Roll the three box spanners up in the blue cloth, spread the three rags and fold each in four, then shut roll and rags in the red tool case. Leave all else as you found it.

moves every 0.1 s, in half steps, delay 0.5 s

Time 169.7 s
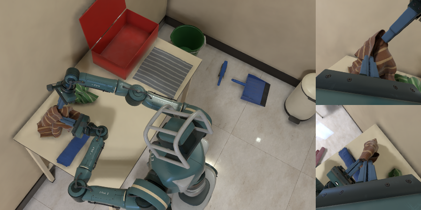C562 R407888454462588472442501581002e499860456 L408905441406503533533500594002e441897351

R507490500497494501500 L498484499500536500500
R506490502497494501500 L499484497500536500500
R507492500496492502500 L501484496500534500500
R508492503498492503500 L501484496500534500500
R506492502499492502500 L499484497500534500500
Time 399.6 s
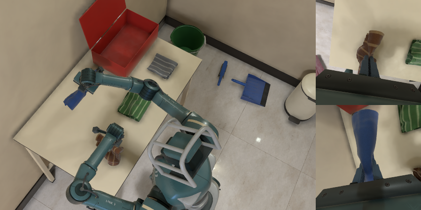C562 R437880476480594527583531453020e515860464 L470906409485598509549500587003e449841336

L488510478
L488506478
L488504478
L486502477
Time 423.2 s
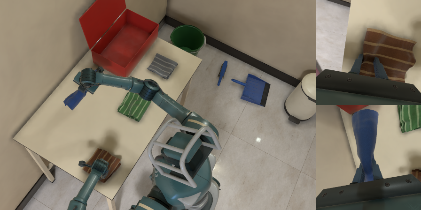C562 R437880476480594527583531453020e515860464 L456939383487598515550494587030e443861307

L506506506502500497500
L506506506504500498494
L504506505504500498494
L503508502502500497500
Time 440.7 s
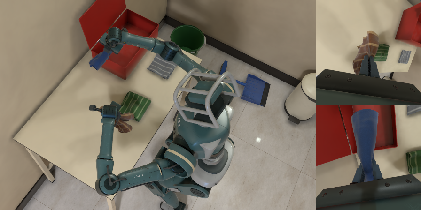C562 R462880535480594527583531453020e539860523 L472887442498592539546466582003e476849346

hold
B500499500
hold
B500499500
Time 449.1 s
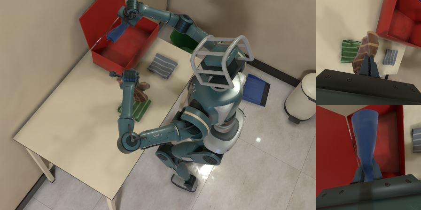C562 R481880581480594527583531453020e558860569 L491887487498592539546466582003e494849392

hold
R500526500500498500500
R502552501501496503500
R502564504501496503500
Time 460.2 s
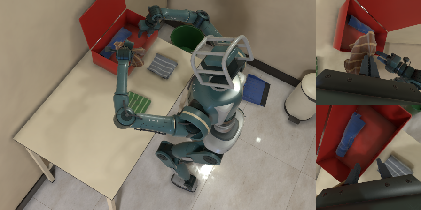C562 R508896575476597507592521534048e586874592 L485874534503570572536432564003e488849421

R544526488499472490500 L501502560511498498500
R544532488498472492500 L505508558509498497500
R542532487498472492500 L508508558509498497500
R541534489501470491500 L512512555507500497500
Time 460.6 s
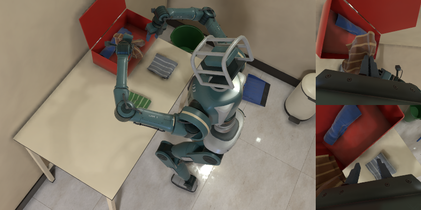C562 R520897572482598501583515554048e594871595 L484875548504563578533426559003e488852432

R538536489501470491503 L513514556507500497500
R535538490498476492500 L513514556507500497500
R532540492500480493500 L512512555507500497500
R524544492499488497500 L512514558505498496500
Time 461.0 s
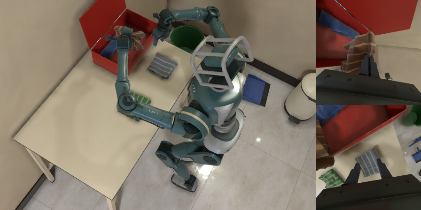C562 R530902569488599498570510571048e601872597 L484875561504556583530420553003e490856443

R519546493 L512514558507498497500
R515548495 L513514556507500497500
R510546495 L512512551507500497500
R507528497 L506508530
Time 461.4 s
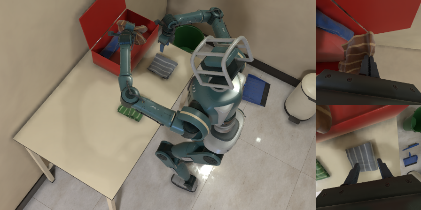C562 R538910566495600496554506584051e606875598 L487878574505552585528417549003e493859454

R503510499 L501502510
L498498499
hold
hold
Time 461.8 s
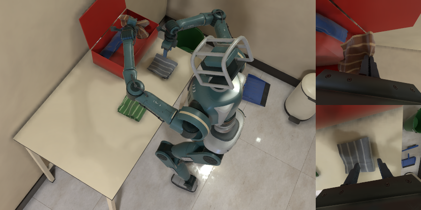C562 R543921565497600496549505587051e610879598 L489881587506548587526415545003e500863466

L500500500501500498500
hold
hold
hold
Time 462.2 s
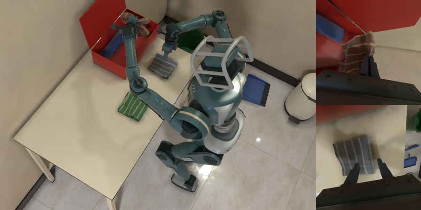C562 R544924564497600496549505587051e612880598 L490882591507547588525414544003e502865470

hold
hold
hold
hold
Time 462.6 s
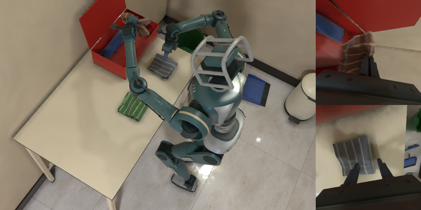C562 R544924564497600496549505587051e612880598 L490882591507546588524413543003e502865470

hold
hold
hold
hold
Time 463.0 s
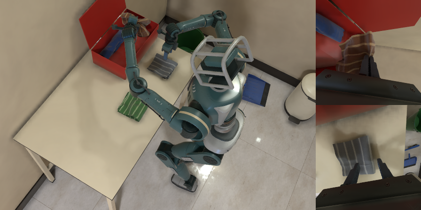C562 R544924564497600496549505587051e612880598 L490882591507546588524413543003e502865470

hold
hold
hold
hold
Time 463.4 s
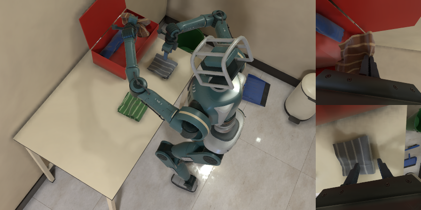C562 R544924564497600496549505587051e612880598 L490882591507546588524413543003e502865470

Re503490499 L508516510503502507500
L517534518508504513500
L522544521509504515500
L517546521507502514500
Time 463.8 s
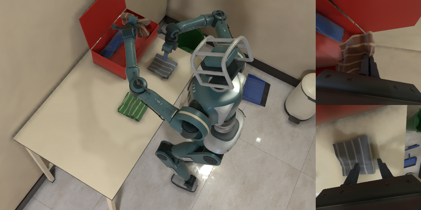C562 R544924564497600496549505587051e612880598 L490882591507546588524413543003e502865470

L513540516507502512500
R500498500 L510540511505504508500
L506540509502504504500
L506542506
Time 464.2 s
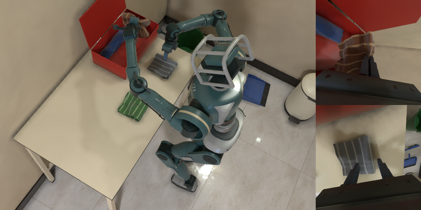C562 R544924564497600496549505587051e612879598 L492886593506544590529413541003e503866470

L503542502502502501500
L500538500501504503500
L498534499
L499530494
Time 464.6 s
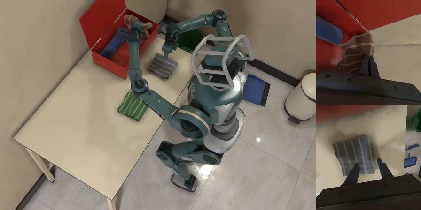C562 R544924564497600496549505587051e612879598 L495895596504540591538415536003e504872472

L495522490
L489520483497500501500
L487516480496500499500
L486514477494498498500
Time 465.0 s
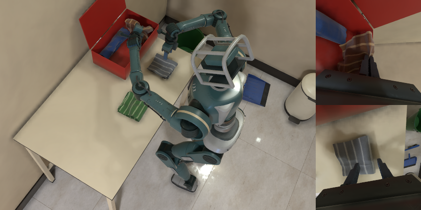C562 R544924565497600496549505587051e612879598 L496904597506540591540415535003e506879473

L489514476493498500500
L488514475493500500500
L487516472491500499500
L487518472488500500500
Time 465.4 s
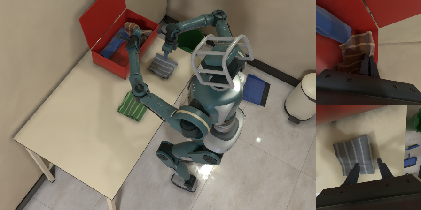C562 R544924565497600496549505587051e612879598 L495910595506541591540415535003e506882472

L486518474487500498500
L489518473487500498500
L487518472486500500500
L486520474486500500500
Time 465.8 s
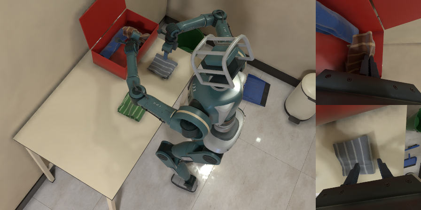C562 R544924565497600496549505587051e612879598 L492913590505545589539417540003e502881468

L489522476488500500500
L489522476489500498500
L491520477489502498500
L493522478489502498500
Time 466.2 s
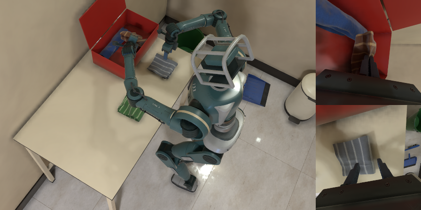C562 R544924565497600496549505587051e612879598 L489917584506554584538421548003e499880464

L493522478489500498500
L492520480488500500500
L494512487
hold
